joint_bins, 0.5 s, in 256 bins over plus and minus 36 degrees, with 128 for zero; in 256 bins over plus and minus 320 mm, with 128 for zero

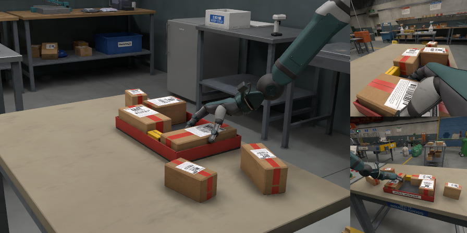R joints -56 60 84 -20 58, 440 635 916, -16 68 -71, 97 23 0, 87, tips 15 -5 125, 20 97 126, 3 96 125. Torso joints 702. Base. Camera -597 1180 1358, 86 -39 -32, -41 -91 1

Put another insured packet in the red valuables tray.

124 114 134 135 129 255 130 117 123 129 139 123 128 138 124 128 128 128 128
